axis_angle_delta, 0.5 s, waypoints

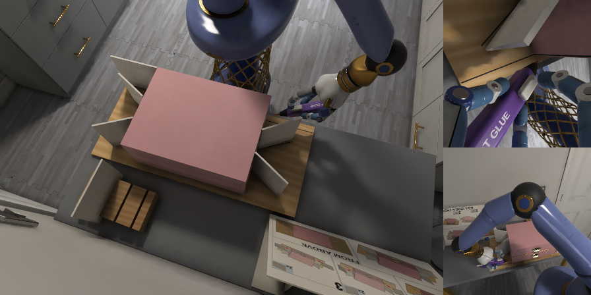R 317 352 104, 17 -45 -88, -65 -72 24, 36, tips 0 -19 148, 30 18 146, -18 15 144. Base. Camera 756 323 807, -32 -18 -93, -40 92 -4

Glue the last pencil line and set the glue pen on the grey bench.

position: 0.1 -0.5 -0.9; rotation: 0.91 -0.30 -0.29 0.5; gripper: 2.1; thumb: 0.0 1.1 -0.4; index: 0.0 0.0 0.0; middle: 0.9 -1.3 -0.6
base: 0.0 0.0 0.0
